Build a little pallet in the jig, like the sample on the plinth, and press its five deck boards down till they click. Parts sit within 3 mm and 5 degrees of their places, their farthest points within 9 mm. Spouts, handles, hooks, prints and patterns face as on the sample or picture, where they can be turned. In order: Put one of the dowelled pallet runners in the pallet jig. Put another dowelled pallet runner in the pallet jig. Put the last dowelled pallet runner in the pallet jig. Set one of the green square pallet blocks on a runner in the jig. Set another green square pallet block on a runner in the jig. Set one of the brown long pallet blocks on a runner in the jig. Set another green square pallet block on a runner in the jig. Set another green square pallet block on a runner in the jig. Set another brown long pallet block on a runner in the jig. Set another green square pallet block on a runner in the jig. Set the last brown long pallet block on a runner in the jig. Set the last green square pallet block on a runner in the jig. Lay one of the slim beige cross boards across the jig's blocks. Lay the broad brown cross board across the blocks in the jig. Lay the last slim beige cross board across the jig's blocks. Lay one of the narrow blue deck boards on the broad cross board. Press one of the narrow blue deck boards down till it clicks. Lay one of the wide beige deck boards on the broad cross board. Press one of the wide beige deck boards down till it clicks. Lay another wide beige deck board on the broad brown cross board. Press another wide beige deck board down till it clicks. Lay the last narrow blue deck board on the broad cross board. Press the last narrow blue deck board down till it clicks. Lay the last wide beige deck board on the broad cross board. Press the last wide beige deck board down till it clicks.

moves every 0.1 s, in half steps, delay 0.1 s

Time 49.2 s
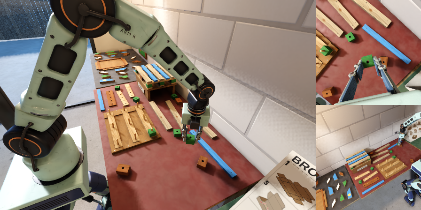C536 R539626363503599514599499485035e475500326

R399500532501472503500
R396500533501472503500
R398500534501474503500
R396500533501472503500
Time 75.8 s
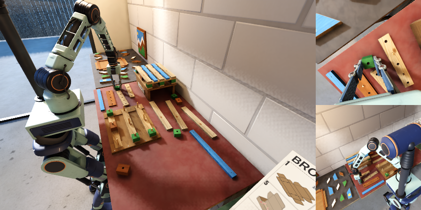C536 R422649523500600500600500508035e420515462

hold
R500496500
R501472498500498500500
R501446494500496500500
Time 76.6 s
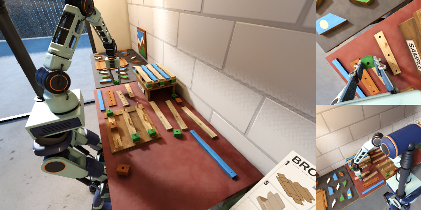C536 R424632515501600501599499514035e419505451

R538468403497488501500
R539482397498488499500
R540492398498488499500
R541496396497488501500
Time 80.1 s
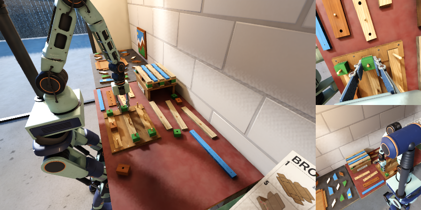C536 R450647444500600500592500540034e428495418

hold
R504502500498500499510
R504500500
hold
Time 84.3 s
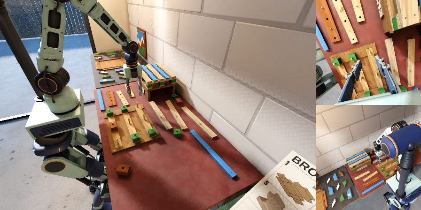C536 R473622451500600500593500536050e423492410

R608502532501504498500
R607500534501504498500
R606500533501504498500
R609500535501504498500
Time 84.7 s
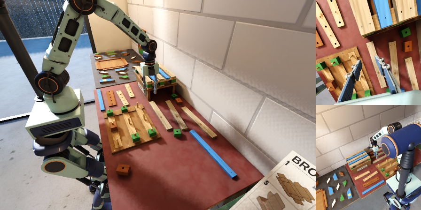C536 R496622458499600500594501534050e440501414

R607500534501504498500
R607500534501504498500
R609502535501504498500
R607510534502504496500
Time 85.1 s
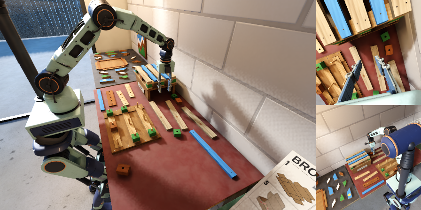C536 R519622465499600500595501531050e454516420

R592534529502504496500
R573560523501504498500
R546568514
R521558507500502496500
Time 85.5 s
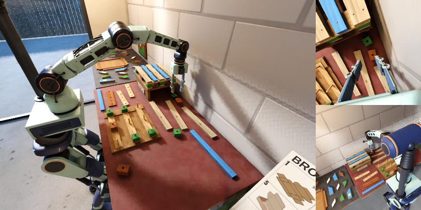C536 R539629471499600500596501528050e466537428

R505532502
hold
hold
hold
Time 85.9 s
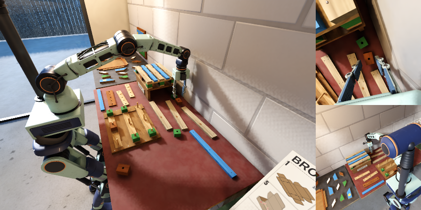C536 R541637472500600500596500527050e468543430

R501516498
R502534496
R502548495
R503548497
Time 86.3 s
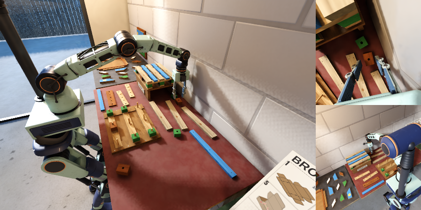C536 R541641472500600500596500527050e469544430

R501540498500502500500
R500524500
R499512502
hold
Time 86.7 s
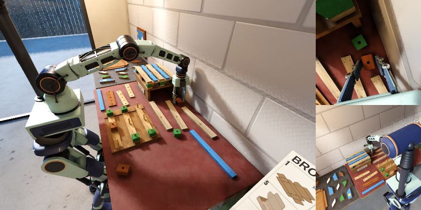C536 R542649471500600500597500526050e470549430

hold
R501498498500500500460
R501498498500500500460
R500500500500500500460
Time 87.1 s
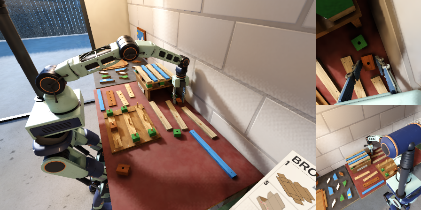C536 R542649471500600500597500526048e470549430

R500500500500500500462
hold
hold
R500496500
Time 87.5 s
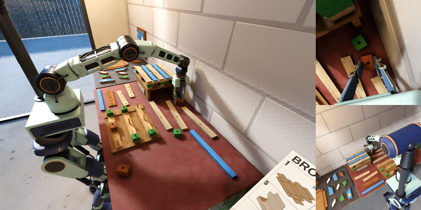C536 R542649471500600500597500526035e470549430

R498476499
R495452498500498500500
R484430486500496500500
R470420474502496501500
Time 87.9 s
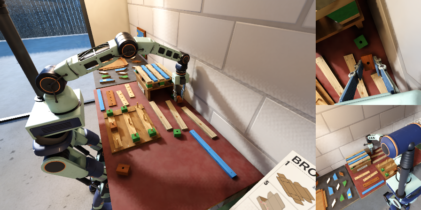C536 R541642471501600500596499527035e469545430

R450428459502496501500
R436446446499494502500
R428464440499494502500
R425476437499494502500
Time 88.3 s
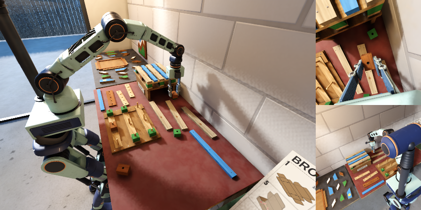C536 R530628461501600501595499531035e461525421

R422488433
R420494432498496504500
R420498434498494504500
R421500435499494502500
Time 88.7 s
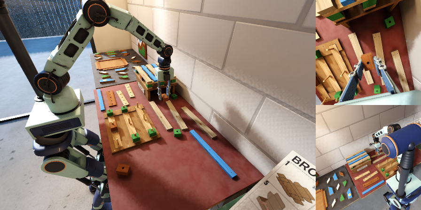C536 R513626447501600501594499534035e450509411

R420502432499494502500
R420502432499494502500
R424504434499496502500
R427508437499496502500
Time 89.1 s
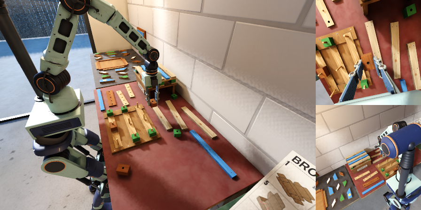C536 R495626432501600501592499538035e437499404

R446516454
R466522472
R486516487
hold
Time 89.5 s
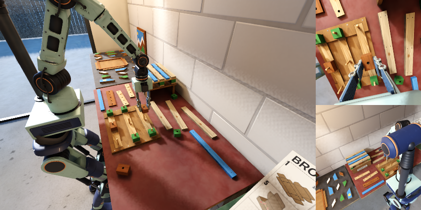C536 R485630424500600500592500540035e430495400

hold
hold
R500512496
R501524494
R500526496
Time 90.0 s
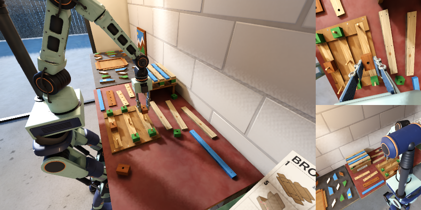C536 R485631423500600500592500540035e431495400

R499522497
R500524500499500497500
R503532499
R503544499
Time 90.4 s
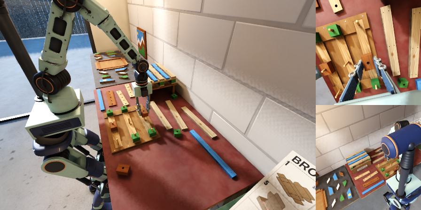C536 R485636423500600500592500540035e435497400

R503552499
R503548499
R503536499
hold
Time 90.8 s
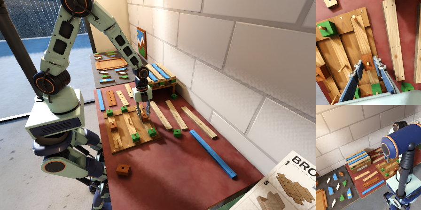C536 R485645423500600500592500540035e441501402

R503514499
hold
hold
R503508499500500500510
R503500499
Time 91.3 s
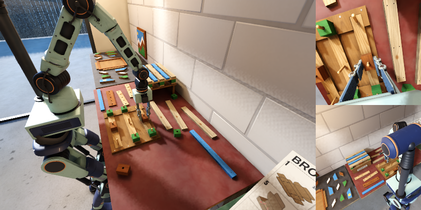C536 R485645423500600500592500540035e442502402

hold
hold
R500498500
R500494500
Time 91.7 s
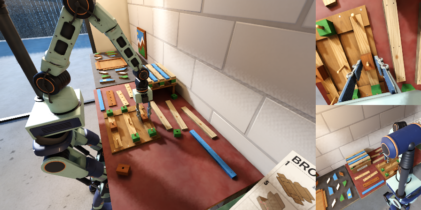C536 R485646422500600500592500540045e442502402

R500472500
R503448499
R518426488500506500500
R539420476500512500508
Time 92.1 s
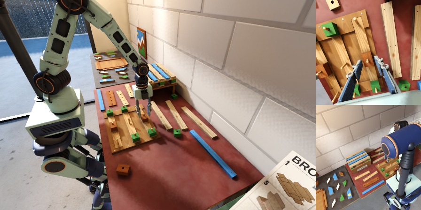C536 R485638422501600500592499539045e437499401

R566444464500514500500
R586474453502516501500
R598494445501516503500
R599500443500516500500
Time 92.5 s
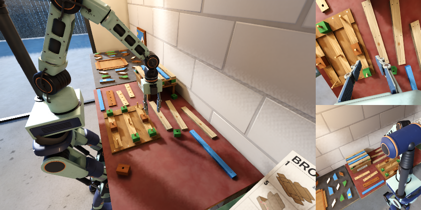C536 R501627413500600501596500529053e436498397

R598502447498516499500
R596504446498516499500
R593516447501516498500
R585530450501516498500
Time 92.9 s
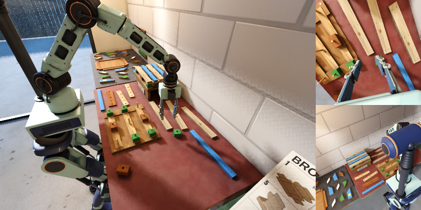C536 R522628401499600500599501517053e448508392

R558546468499512497500
R528550486499510497500
R508530497
R503510499
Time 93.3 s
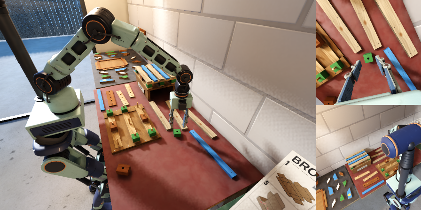C536 R532637395499600500600500508053e458519389

hold
R499500502
hold
hold
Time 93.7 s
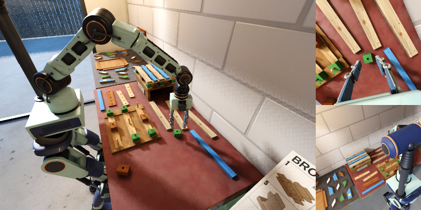C536 R532637395500600500600500508053e458519389

R498518499
R497536497
R497548497
R499550497500498500500
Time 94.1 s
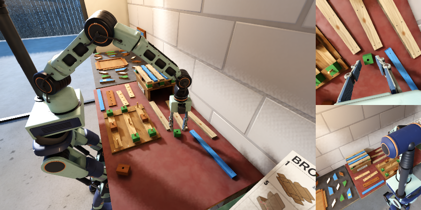C536 R532642395500600500600500508053e460521389

R500538500
R500524500
R500512500
hold
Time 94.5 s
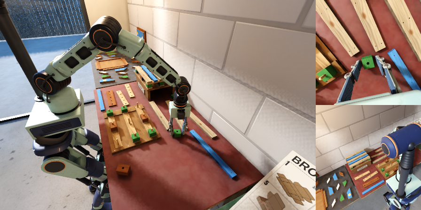C536 R532649395500600500600500509053e463525389

hold
R500498500500500500460
R500498500500500500460
R500500500500500500460
R500500500500500500460
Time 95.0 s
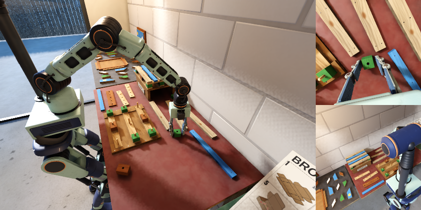C536 R532650395500600500600500509047e463525389

R500500500500500500464
hold
R500496500
R498478499500502500500
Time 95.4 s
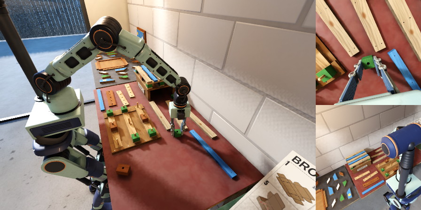C536 R532650395500600500600500509035e463525389

R496456498500508500500
R486438496500518500500
R473430492499528502500
R454434486499534502500
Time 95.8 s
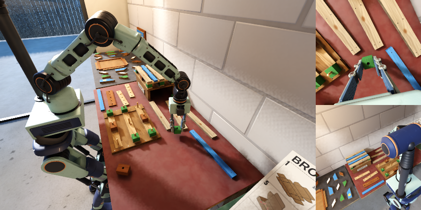C536 R531641394501600500600499502035e459520389

R439444484500536500500
R429460482502536501500
R424472480501536503500
R422482479501534503500
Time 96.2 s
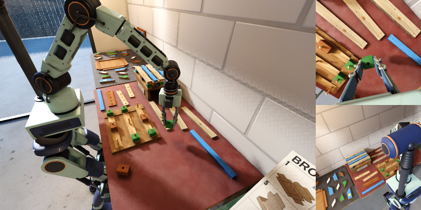C536 R518629391501600500597499476035e447507390

R420488478499534502500
R419494475499536502500
R418498477499536502500
R418500477501534503500
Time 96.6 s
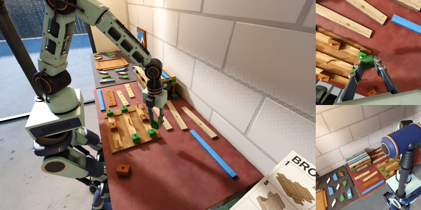C536 R501626386501600500587499451035e434498391

R417500479501534503500
R416500476499536502500
R418500477499536502500
R418500477499536502500
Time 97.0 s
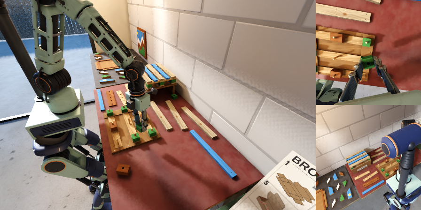C536 R483626382501600500571499430035e423492393

R420502478499534502500
R420504478499534502500
R424508480501532503500
R441516485501522503500
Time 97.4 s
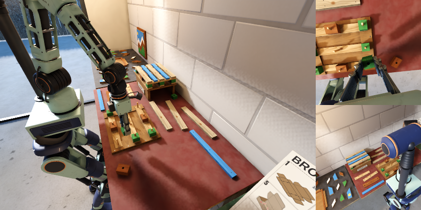C536 R465627377501600500550499413035e412488394

R464520488499512502500
R483514495
hold
hold
